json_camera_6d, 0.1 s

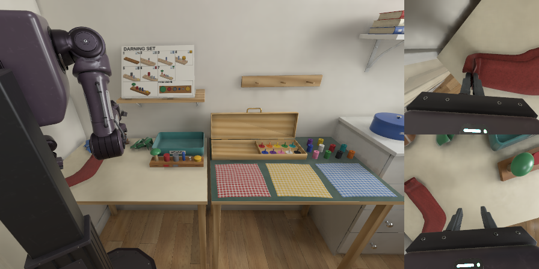R -446 53 995, 3 88 48, 96 11 -25, 42. L -756 233 917, -22 91 34, 73 -8 67, 5. Base. Camera 1482, -2 -88 -48
{"right": {"position": [-0.446, 0.053, 0.995], "rotation": [0.268, -0.466, 0.843, 0.963, 0.106, -0.248], "gripper": 0.042}, "left": {"position": [-0.756, 0.233, 0.917], "rotation": [-0.642, -0.398, 0.655, 0.735, -0.078, 0.674], "gripper": 0.005}, "base": [0.000, 0.000, 0.000]}

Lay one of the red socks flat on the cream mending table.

{"right": {"position": [-0.446, 0.053, 0.995], "rotation": [0.268, -0.466, 0.843, 0.963, 0.106, -0.248], "gripper": 0.042}, "left": {"position": [-0.745, 0.231, 0.926], "rotation": [-0.640, -0.419, 0.644, 0.705, 0.013, 0.709], "gripper": 0.000}, "base": [0.000, 0.000, 0.000]}
